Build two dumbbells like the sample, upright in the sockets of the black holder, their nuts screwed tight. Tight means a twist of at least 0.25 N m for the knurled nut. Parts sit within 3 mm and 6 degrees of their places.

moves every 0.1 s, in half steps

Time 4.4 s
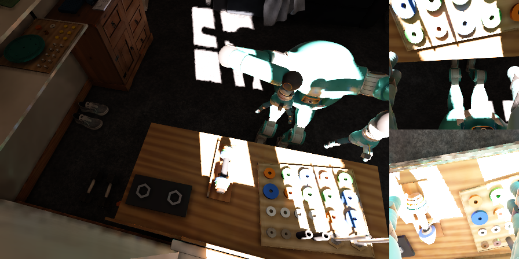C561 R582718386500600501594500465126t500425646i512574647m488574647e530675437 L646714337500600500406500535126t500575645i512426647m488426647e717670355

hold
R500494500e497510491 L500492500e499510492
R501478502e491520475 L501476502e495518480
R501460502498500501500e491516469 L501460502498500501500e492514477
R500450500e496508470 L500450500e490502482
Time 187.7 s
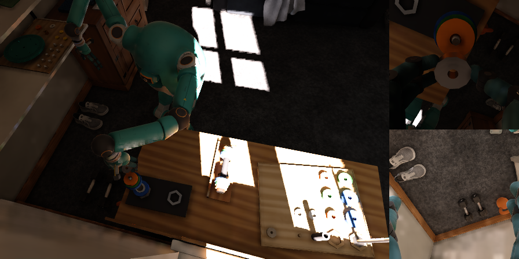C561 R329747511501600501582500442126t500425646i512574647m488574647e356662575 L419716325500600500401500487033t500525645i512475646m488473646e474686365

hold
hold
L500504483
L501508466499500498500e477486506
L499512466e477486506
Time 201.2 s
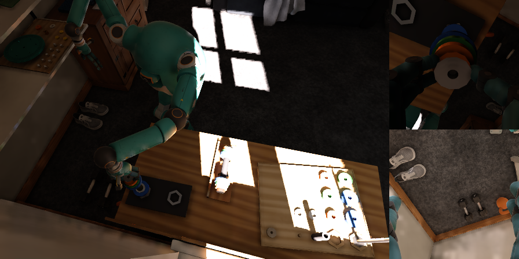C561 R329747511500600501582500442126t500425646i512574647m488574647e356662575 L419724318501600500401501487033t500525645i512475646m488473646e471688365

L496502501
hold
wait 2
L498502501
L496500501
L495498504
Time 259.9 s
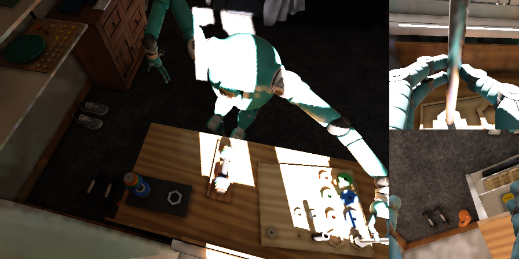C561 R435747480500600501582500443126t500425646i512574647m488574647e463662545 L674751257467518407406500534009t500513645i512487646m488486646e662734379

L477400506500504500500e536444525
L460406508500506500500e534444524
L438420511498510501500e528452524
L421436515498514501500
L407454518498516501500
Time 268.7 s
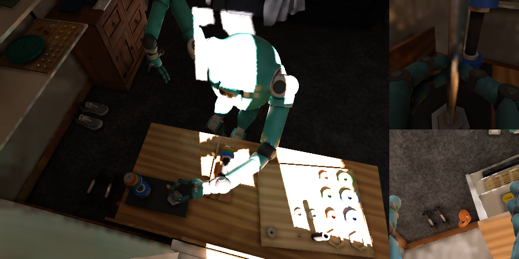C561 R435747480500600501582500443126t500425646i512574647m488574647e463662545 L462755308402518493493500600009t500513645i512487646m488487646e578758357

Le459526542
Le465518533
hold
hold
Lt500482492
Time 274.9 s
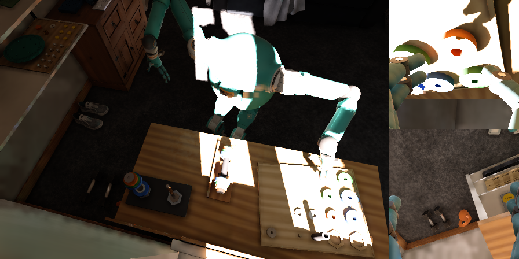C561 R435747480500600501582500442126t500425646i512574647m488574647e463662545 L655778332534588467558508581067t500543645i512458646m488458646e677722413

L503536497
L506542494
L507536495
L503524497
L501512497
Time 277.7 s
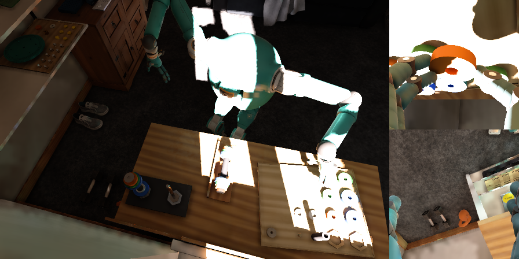C561 R435747480500600501582500442126t500425646i512574647m488574647e463662545 L649775323533588467559508580044t500531645i512466646m488472646e675721402

L430462427499514498500
L427466426498518501500
L430468427498522501500
L430470427500524500500
L426470426500526500500
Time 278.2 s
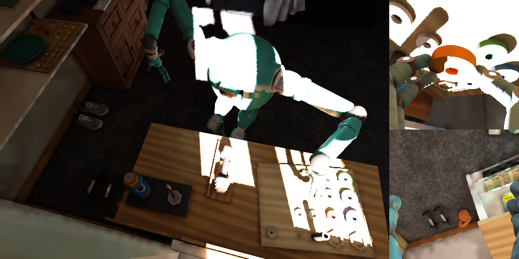C561 R435747480500600501582500443126t500425646i512574647m488574647e463662545 L632766305529588462571507570044t500530645i512466646m488472646e667715378

L422472428499526503500
L423472432499526503500e457452437
L425472437498524501500e452446441
L425472443498524501500e453450444
L432474452498522501500
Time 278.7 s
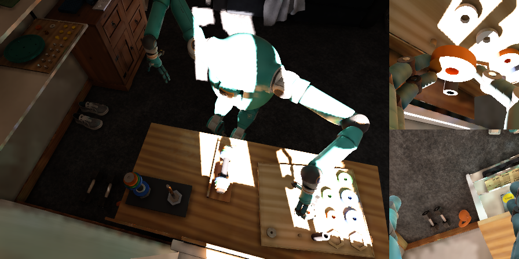C561 R435747480500600501582500443126t500425646i512574647m488574647e463662545 L609758284518588455586507550044t500530645i512466646m488472646e654701361

L438476456498520501500e458528459
L429474455499522503500e451558456
L416472453501524502500
L406466455498526501500
L403462458498526501500
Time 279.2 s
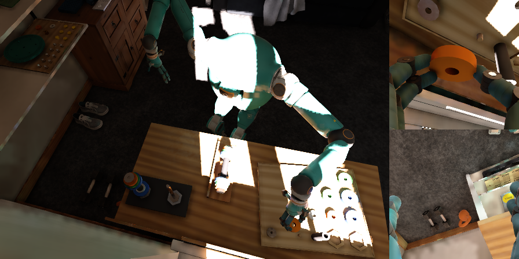C561 R435747480500600501582500443126t500425646i512574647m488574647e463662545 L589751272508588452595508531044t500530645i512466646m488472646e640712348

L403464464498526501500
L401464471498526501500
L399464478498526501500
L398464487498524501500
L399462495498524501500
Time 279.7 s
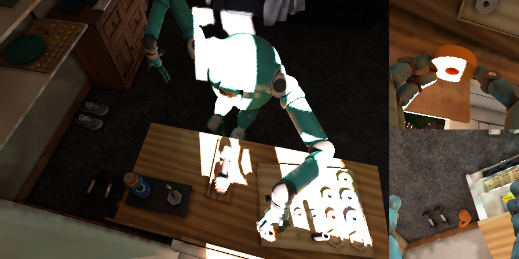C561 R435747480500600501582500443126t500425646i512574647m488574647e463662545 L562742264497587452599508508044t500530645i512466646m488472646e618714338

L399462503498526501500
L400464512498526501500
L400466518498526501500
L400466524498524501500
L402468530498524501500
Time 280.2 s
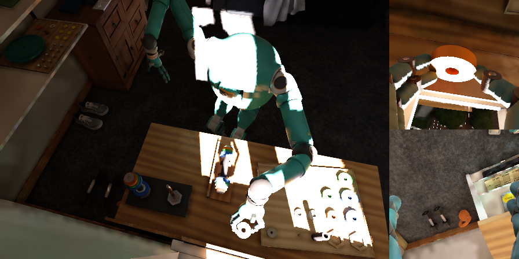C561 R435747480500600501582500443126t500425646i512574647m488574647e463662545 L534732268485587453598508484044t500530645i512466646m488472646e599712334

L404468534498526501500
L406468539498526501500
L405466544501526502500
L408468545500526500500
L411470548498524501500
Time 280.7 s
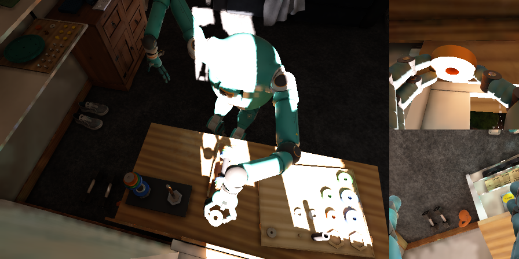C561 R435747480500600501582500443126t500425646i512574647m488574647e463662545 L507724278474587457591508460044t500530645i512466646m488472646e582708334

L410470553498524501500
L411470554500524500500
L413470556500524500500
L416472557501522502500
L415472559499518503500
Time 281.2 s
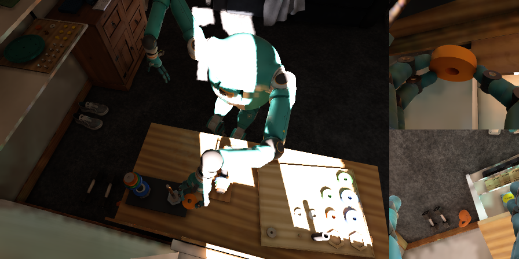C561 R435747480500600501582500443126t500425646i512574647m488574647e463662545 L483717293465586464580508441044t500530645i512466646m488472646e564702338

L414472558498514501500
L414472558500510500500
L426476549500506500500
L447482537
L469488521
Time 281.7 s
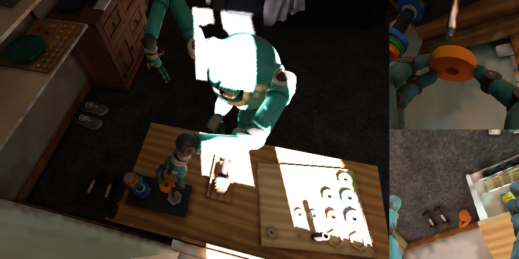C561 R435747480500600501582500442126t500425646i512574647m488574647e463662545 L463711306462586467575508434044t500530645i512466646m488472646e547695347

hold
hold
hold
hold
L504518505501500502500
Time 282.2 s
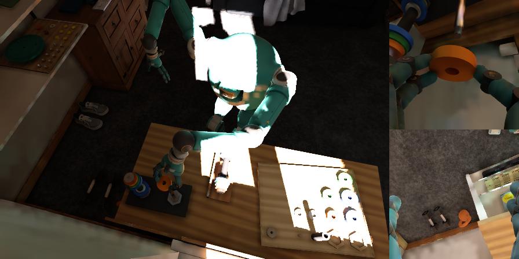C561 R435747480500600501582500443126t500425646i512574647m488574647e463662545 L461710308462586466575508435044t500530645i512466646m488472646e546694348

L508536506
L507542502501500502500
L504534501
L503530501501500502500
L501526502501500502500
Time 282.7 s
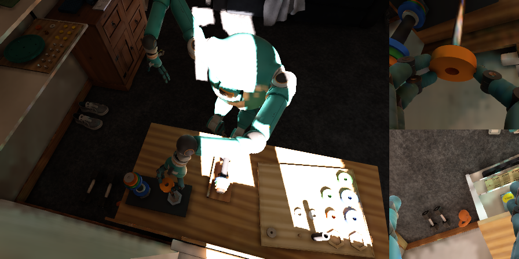C561 R435747480500600501582500443126t500425646i512574647m488574647e463662545 L462720309461586467575509435044t500530645i512466646m488472646e550703345

L500528500501500502500
L500534500e513518493
L500550500
L501566502
L501584502
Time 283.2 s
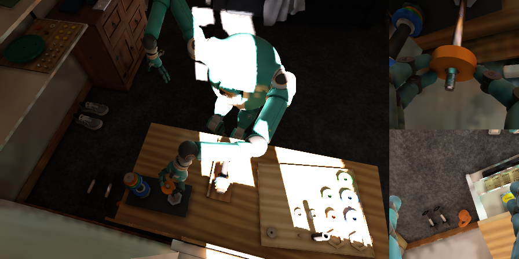C561 R435747480500600501582500443126t500425646i512574647m488574647e463663545 L462732309460586467575510435044t500530645i512466646m488472646e553710344

L501598502
L501604502
L501604502t500477494m500517495
L501604502
L502604499
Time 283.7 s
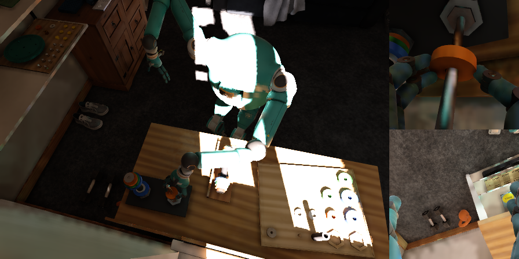C561 R435747480500600501582500443126t500425646i512574647m488574647e463663545 L462761309460586467575510435044t500531645i512466646m488472646e556726346

L502598499
L501584502
L501558502
L501532502
L500512500
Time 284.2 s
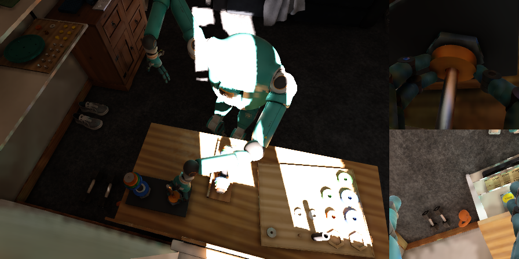C561 R435747480500600501582500443126t500425646i512574647m488574647e463663545 L462780309460586467575510435044t500531646i512466646m488472646e557735349

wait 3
L500504500t500488497i500512498m500508498
Lt500499500i500501500m500500501
Lt500502500i500499500m500498500
Lt500503500i500498500m500497500
Lt500503500i500497500m500495500
Lt500508500i500492500m500489501
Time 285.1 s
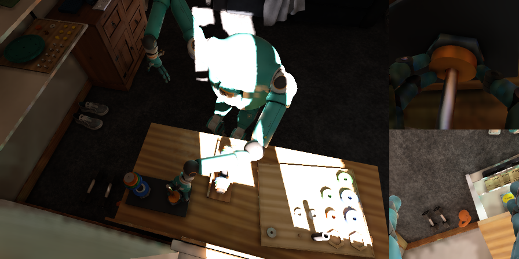C561 R435747480500600501582500443126t500425646i512574647m488574647e463663545 L462781309460585467575510435050t500534646i512463647m488470646e557735349

Lt500514500i500486500m500479500
Li500490500m500480500
Li500496500m500491500
Lm500499500
Lm500503500
hold
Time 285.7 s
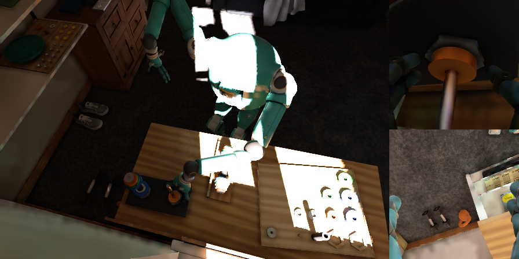C561 R435747480500600501582500443126t500425646i512574647m488574647e463663545 L462781309460586467575510435078t500548646i512452647m488451647e557735349

L508492506
L520476514
L540460522
L561448529501496502500
L581446531502492499500
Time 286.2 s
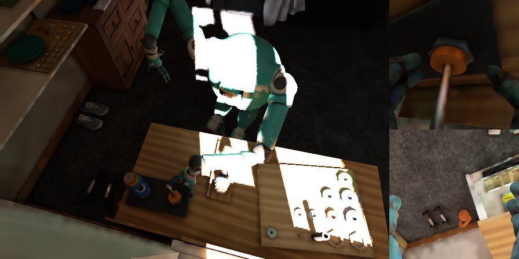C561 R435747480501600501582500443126t500425646i512574647m488574647e463663545 L470773313460585466576510435078t500548646i512452647m488453647e566736345

L591448525502490499500e580492474
L598454519502486499500
L603460515502482499500
L604464512501480497500
L604464508501478497500
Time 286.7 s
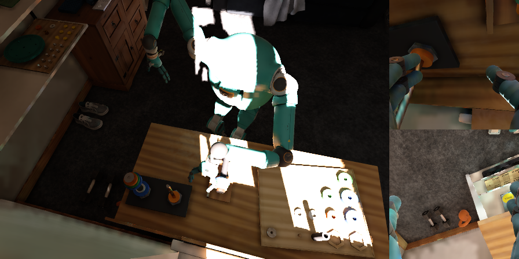C561 R435747480501600501582500442126t500425646i512574647m488574647e463662545 L497761319465585462584510447078t500548646i512452647m488453647e588734340

L606468505502476499500
L608472505502476499500
L608476505503476497500
L608478505503476497500
L609482504501476497500
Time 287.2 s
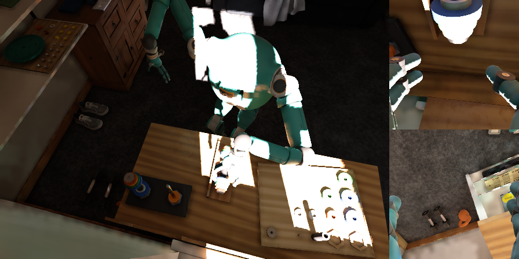C561 R435747480501600500582500443126t500425646i512574647m488574647e463662545 L526753321475586456593510466078t500548646i512452647m488453647e610731340

L609486504502478499500e596460515
L609490504502478499500e607440522
L610494506501476497500e604436531
L606498507502476499500e596456545
L599506506502480499500e588466552
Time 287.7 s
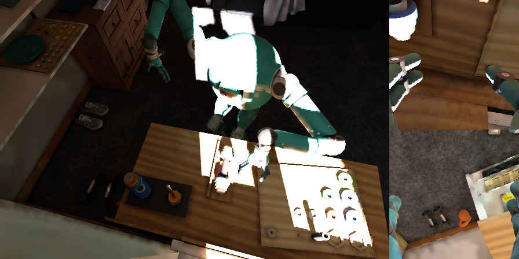C561 R435747480501600500582500443126t500425646i512574647m488574647e463662545 L556751323485587452599510487078t500548646i512452647m488453647e638718348

L596508502501480497500e585446555
L589510505501482497500
L582510505502482499500
L587516506502482499500
L599520506499480498500e557556580
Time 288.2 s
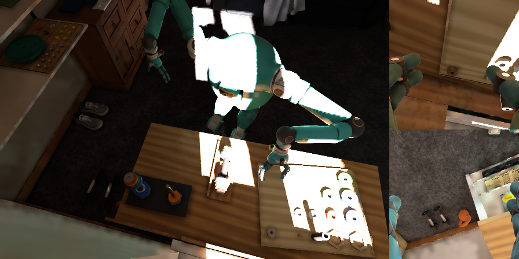C561 R435747480501600500582500442126t500425646i512574647m488574647e463662545 L581754324493587452599510504078t500548646i512452647m488453647e658712365

L608522505499476498500e554564589
L610522506501476497500e547556594
L608522507501476497500
L608524507501476497500
L608526507501476497500
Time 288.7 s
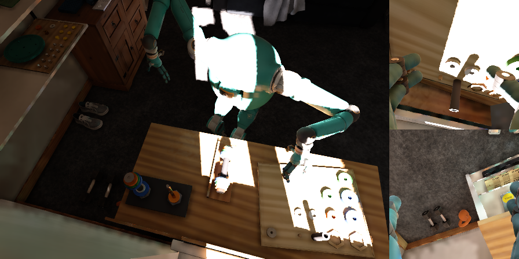C561 R435747480501600500582500443126t500425646i512574647m488574647e463663545 L610760325504588452596509525078t500548646i512452647m488453647e671726391

L608526507499478498500
L608526507499478498500
L606526507501476497500
L606526505501476497500
L604526506501478497500
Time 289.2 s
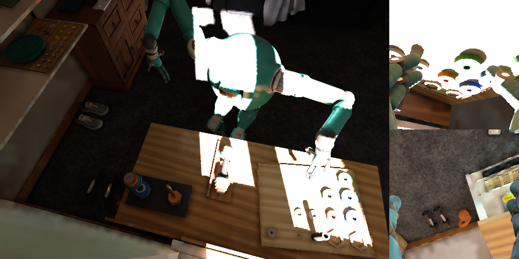C561 R435747480500600500582500442126t500425646i512574647m488574647e463663545 L640767327515588455589508545078t500548646i512452647m488453647e675730413

L606528507499480498500
L606528507499482498500
L606526507500486500500
L604526506500490500500
L591524506499494498500
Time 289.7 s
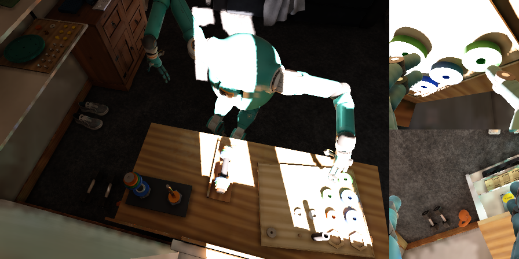C561 R435747480500600501582500443126t500425646i512574647m488574647e463663545 L669775329521588458581508558078t500548646i512452647m488453647e675730426

L568518506
L543510502
L517504500500498500500
L503502501
hold
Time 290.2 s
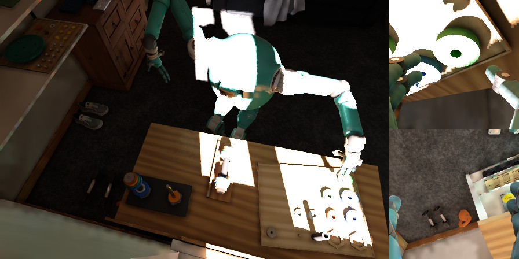C561 R435747480500600501582500443126t500425646i512574647m488574647e463663545 L680778330522588458580507559078t500548646i512452647m488453647e675730429

hold
L501520496e494516496
L503540490499502498500e491524493
L505542490e492522494
L504534492
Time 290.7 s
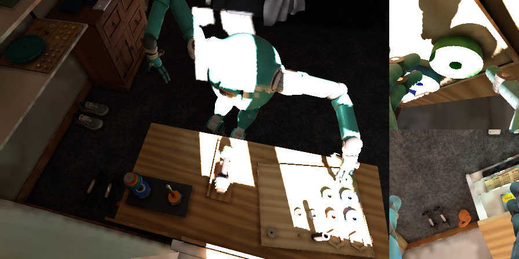C561 R435747480500600501582500442126t500425646i512574647m488574647e463662545 L680785328523588458581507558078t500548646i512452647m488453647e673734428

L501520497
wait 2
L500500500t500497500i500504500m500504500
Lt500489500i500511500m500512500
Li500512500m500512500
Lt500495500i500512500m500511500
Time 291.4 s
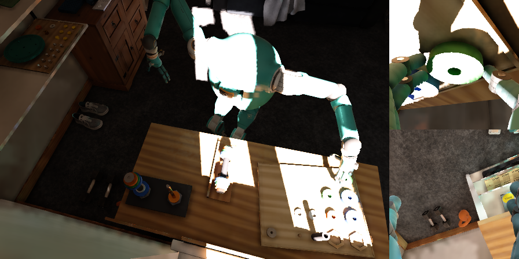C561 R435747480500600501582500443126t500425646i512574647m488574647e463663545 L681787328523588458581507558062t500541646i512461647m488462647e673735427

Lt500497500i500501500m500501500
Lt500487498i500506499m500506499
Lt500477495i500513497m500512498
Lt500476494i500516496m500514497
Lt500473493i500524495m500517497
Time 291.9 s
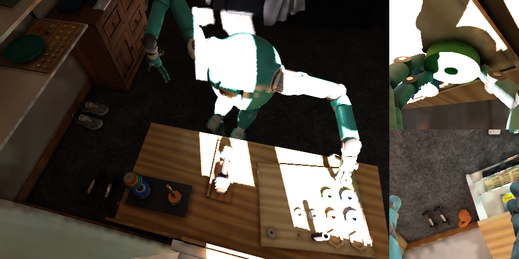C561 R435747480500600501582500443126t500425646i512574647m488574647e463663545 L681786328523588458581507558055t500537645i512462647m488467646e673735428

L500500500502500499500i500525494m500518496
hold
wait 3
L500498500
L497482499
L492460494
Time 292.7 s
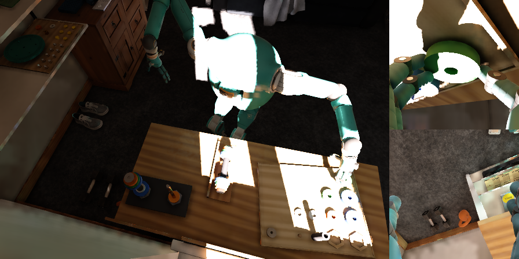C561 R435747480500600501582500443126t500425646i512574647m488574647e463663545 L680785328523588459581507558054t500536645i512462647m488467646e673734427

L468442481
L443436469500504500500
L423442457500508500500
L415452451500510500500
L411462451500512500500
